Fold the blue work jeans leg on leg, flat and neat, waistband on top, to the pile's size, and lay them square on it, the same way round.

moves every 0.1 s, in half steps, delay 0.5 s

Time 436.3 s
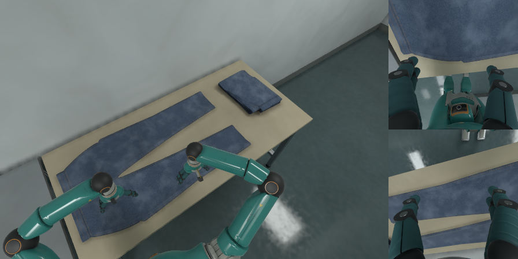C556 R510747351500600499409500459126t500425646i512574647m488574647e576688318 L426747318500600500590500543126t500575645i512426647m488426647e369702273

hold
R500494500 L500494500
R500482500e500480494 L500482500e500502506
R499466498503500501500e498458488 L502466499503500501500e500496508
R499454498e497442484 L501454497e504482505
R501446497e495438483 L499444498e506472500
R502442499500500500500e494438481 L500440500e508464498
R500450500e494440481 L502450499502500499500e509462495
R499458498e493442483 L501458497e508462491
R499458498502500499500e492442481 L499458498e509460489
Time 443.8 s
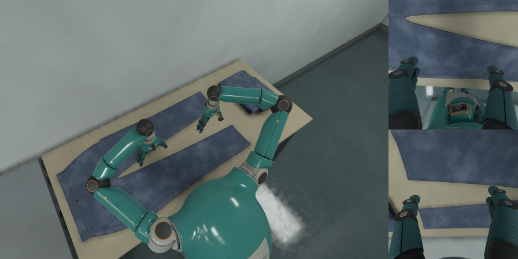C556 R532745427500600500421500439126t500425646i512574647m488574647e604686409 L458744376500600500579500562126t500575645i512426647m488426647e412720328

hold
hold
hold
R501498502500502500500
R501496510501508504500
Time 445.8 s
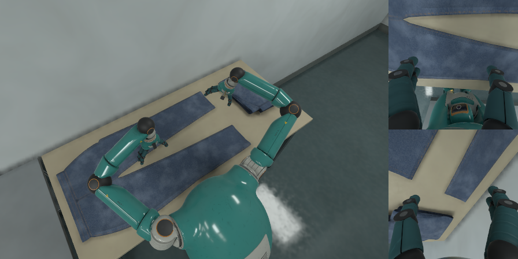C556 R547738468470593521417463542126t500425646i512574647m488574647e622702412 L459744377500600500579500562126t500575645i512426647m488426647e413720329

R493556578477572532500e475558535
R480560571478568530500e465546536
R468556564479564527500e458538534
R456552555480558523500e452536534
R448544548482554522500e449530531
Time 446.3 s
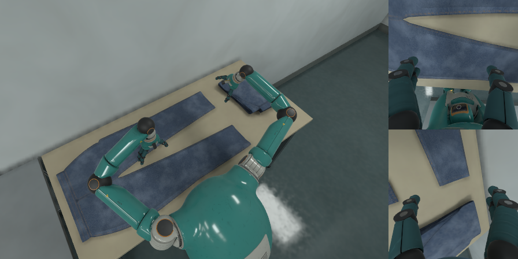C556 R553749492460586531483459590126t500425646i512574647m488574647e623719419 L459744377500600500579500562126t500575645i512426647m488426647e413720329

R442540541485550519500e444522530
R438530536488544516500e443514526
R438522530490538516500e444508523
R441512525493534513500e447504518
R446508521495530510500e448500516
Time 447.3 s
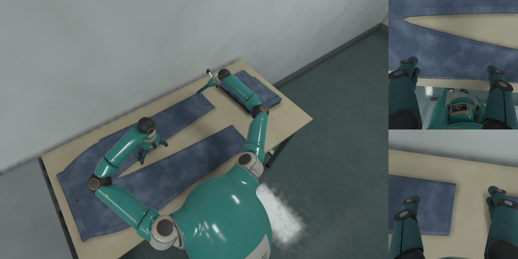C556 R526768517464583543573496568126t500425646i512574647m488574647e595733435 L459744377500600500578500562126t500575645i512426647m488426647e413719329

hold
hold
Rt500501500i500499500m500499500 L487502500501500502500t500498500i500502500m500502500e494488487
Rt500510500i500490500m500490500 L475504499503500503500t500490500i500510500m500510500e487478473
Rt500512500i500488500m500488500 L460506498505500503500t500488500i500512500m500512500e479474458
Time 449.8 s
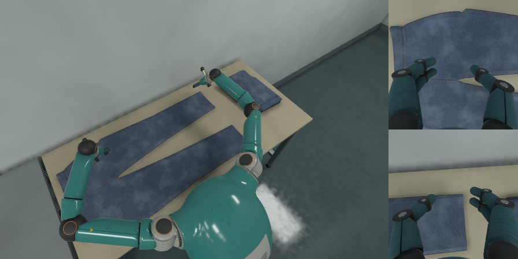C556 R518768520466581548582500558066t500457645i512540647m488540647e588732437 L382758376479593530581500559066t500542646i512459647m488459647e399720286

L411518496511500509500
L411518498509500510500
L413516498509500510500
L425514496509500508500
L438512496508500506500
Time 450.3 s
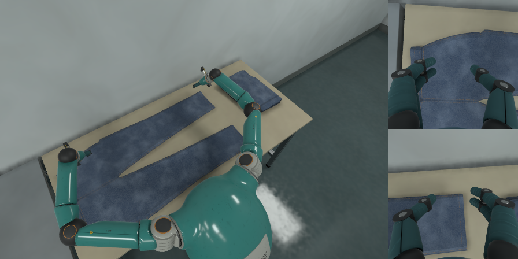C556 R518768520466581548582500558065t500458646i512540647m488540647e588732437 L354764375473587540581499558066t500542645i512459647m488459647e399724284

L454508500506500506500
L468506499504500505500
L485504500
L496502499
hold
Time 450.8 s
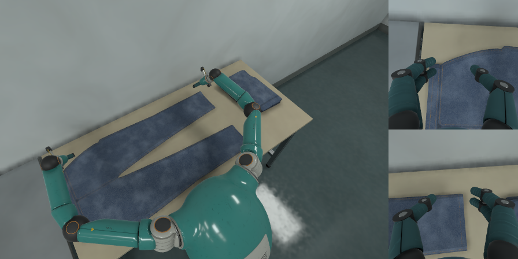C556 R518768520466581548582500558065t500458646i512540647m488540647e588732437 L335767375468583546582499558066t500542645i512459647m488459647e399728289

hold
R499504498 L500504500500498500500
R497508499 L500508500500496500500
R498514501499500498500 L500512500500494500500
R498518501 L501516502498492501500
R496522499499500498500 L501520502497490499500
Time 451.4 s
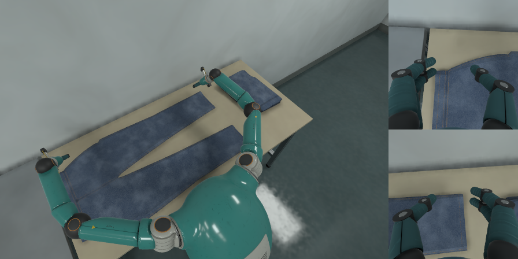C556 R518768520466581548582500558065t500458646i512540647m488540647e588732437 L331768375466581548582500558066t500542645i512459647m488459647e399730291

R493526498499500498500 L501524502497490499500
R493528498499500496500 L499528503496488499500
R496528499501500496500 L499530504496486501500
R496530499501500496500 L501530504498486501500
R493532498 L501530502497488499500
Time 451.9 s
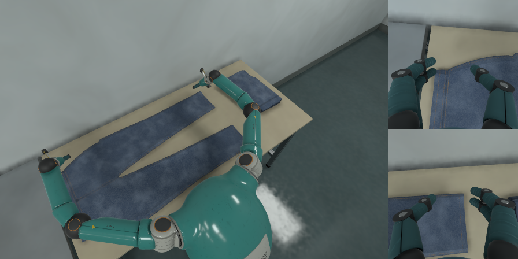C556 R517772520467582548582499558065t500458646i512540647m488540647e587733437 L331772375463582544577501563066t500542645i512459647m488459647e399731291

R494530500499502498500 L500530500496486499500
R496530499499502496500 L501530502496486501500
R496530499499500496500e490504501 L501530502496486501500
R494530500499500496500 L501530502496486499500
R494528500 L499528503497488499500
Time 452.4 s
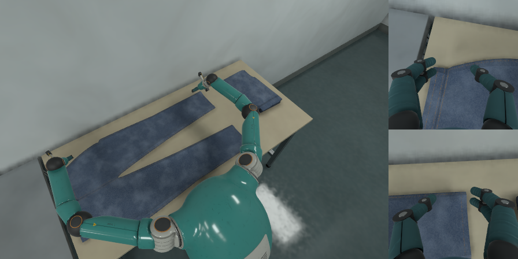C556 R515781519470583547582497558065t500458646i512540647m488540647e585737437 L330780376458583537569503572066t500542645i512459647m488459647e399733293

R495528497499500498500 L498526501498488501500
R496522499501500496500 L500522500498490501500
R496518499 L501518502497492499500
R497514499 L500514500497494499500
R500510500 L501510502498496501500
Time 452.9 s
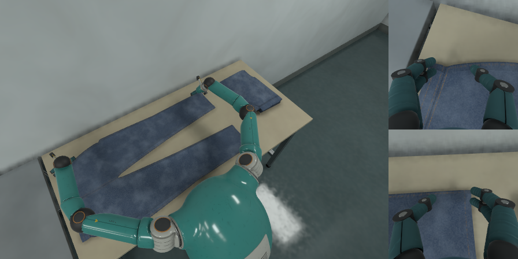C556 R514789519473584547582495557065t500458646i512540647m488540647e582739437 L330788376454584528559505580066t500542645i512459647m488459647e399736297

R500506500
L500502500
hold
hold
R498500501 L500504500
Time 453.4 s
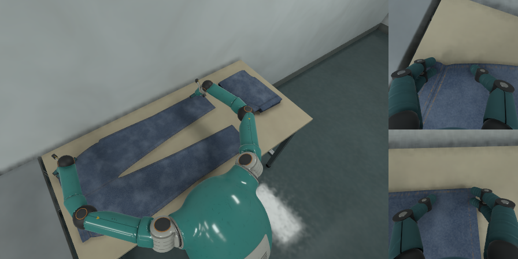C556 R513793519474584547582493557065t500458646i512540647m488540647e581741437 L330792376452585524554507584066t500542645i512459647m488459647e400738300

R498502501 L500506500
R500504500 L500508500m500501500
R500506500
Lm500501500
L500508500
Rm500501500 Lm500501500
hold
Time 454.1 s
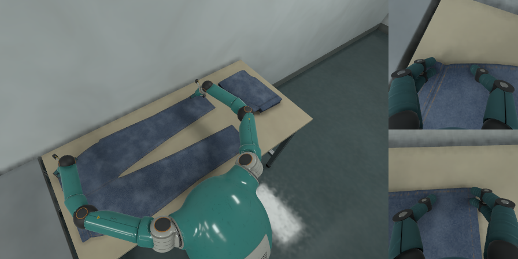C556 R513793519474584547582493557065t500458646i512540647m488540647e581742437 L330792376452584524554507584066t500542645i512459647m488458647e400738301

Rt500504500i500496500m500496500 Lt500496500i500504500m500505500
R497504499t500505500i500495500m500495500 L503508501t500495500i500505500
R495504497 L503508503
R492504496t500505500i500495500m500495500 L504508505t500495500i500505500
R492506496t500505500i500495500m500495500 L504508507t500495500i500505500
R492506496t500505500i500495500m500495500 L505508509t500495500i500505500
R492506496t500505500i500495500m500495500 L505508509t500495500i500505500m500500501
R492506496t500505500i500495500m500495500 L505508509t500495500i500506500
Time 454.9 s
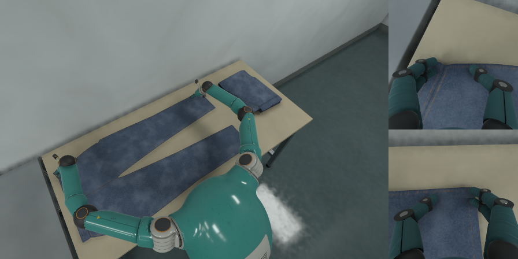C556 R513794519474584547582493557058t500462646i512537647m488539647e581742437 L330793376452584524554508584060t500538646i512463647m488459646e400738301

R492506496t500506500i500495500m500495500 L505508509t500495500i500506500
R492506496t500506500i500494500m500495500 L505508509t500495500i500506500m500501500
R492506496t500506500i500494500m500500501 L503508510t500495500i500506500m500500499
R492506496t500506500i500494500m500501500 L503508510t500495500i500506500
R491506497t500506500i500494500 L505506509t500495500i500506500m500501501
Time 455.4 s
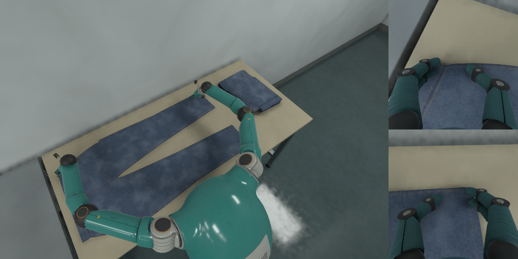C556 R512794518474584548582492557047t500469646i512530647m488537647e581742437 L331793377452584523554508584052t500532646i512470647m488457647e400738302

R491506497t500506500i500494500 L504506507t500495500i500506500m500502501
R492506496t500506500i500494500m500499500 L504506507t500495500i500506500m500502501
R494506495t500506500i500494500m500499500 L503506510t500495500i500506500m500501501
R494506495498500501500t500506500i500494500m500499500 L503506510t500495500i500506500
R492506496t500506500i500494500m500499500 L505506509t500495500i500506500m500501501
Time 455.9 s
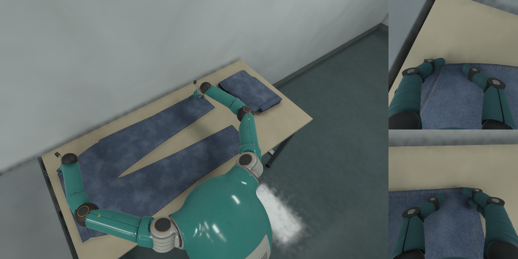C556 R510794517474584548582492557036t500477646i512522647m488539647e580742437 L332793379452584523554508584042t500525646i512478647m488452646e401738303

R492506496t500506500i500494500m500499500 L505506509t500495500i500506500m500501500
R492506496t500506499i500494499m500499500 L503506510t500495500i500506500m500501500
R494506495t500506499i500494499m500499500 L503506510t500495500i500506499m500501500
R494504495t500506500i500494500m500500501 L505504509t500495500i500506500
R495504497m500499500 L504504507t500495500i500506500m500502501
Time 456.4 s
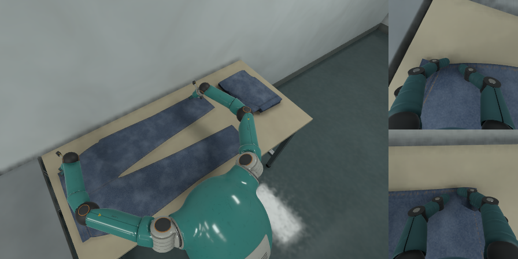C556 R509794516475584548582492557023t500487646i512513647m488541646e579742437 L333793380452584523554508584033t500517646i512487647m488446647e401738304

R493506498t500504500i500496500m500499500 L505504509t500495500i500505500
R492506496t500505500i500494500m500499500 L505504509t500495500i500505500m500502501
Rt500511495i500491496m500490500 Lt500495500m500502501
Rt500521487i500482491m500479498 Lt500494500m500502501
Rt500529479i500475485m500470495 Lt500494497i500506497m500506501
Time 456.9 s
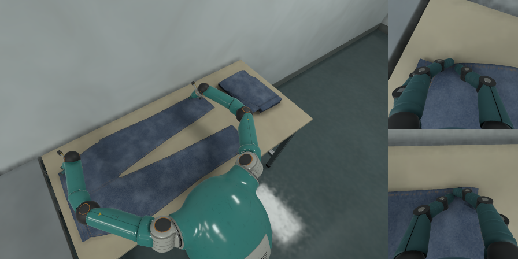C556 R507794515475584548582492557013t500495646i512506647m488544647e579742437 L334793382452584523554508584023t500509646i512496647m488443646e401738305

Ri500475485 Lt500483490i500516492m500518501
Rt500521485i500475486m500484496 Lt500474482i500524486m500529500
Rt500517488m500487497 Lt500472480i500526484m500531499
Rt500515490i500482490 Lt500477484m500525499
Lt500481488i500521487m500518499
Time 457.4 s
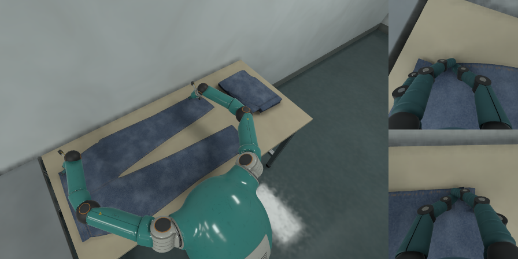C556 R507794514475584547582492557000t500508640i512501645m488526644e579742437 L335793383452584523554508584018t500504646i512497648m488441646e401738305

Rm500486496 Lt500507505i500501500m500505500
Rm500485496 Lt500496499i500509496m500512498
Lt500507505i500500501m500505500
R498502501 L498502501500500500500t500496498i500509495m500515497
Lt500487491i500517489m500521495
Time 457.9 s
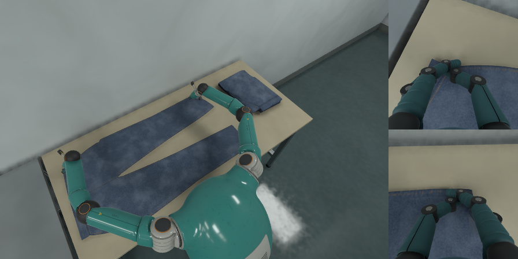C556 R506794514474584547582493557000t500511639i512495643m488526645e579742437 L334792382451584523554508584000t500488637i512506643m488468646e401738305

Lt500485488i500519487m500522493
Lt500487490m500516495
R501502502 Li500517489
hold
hold
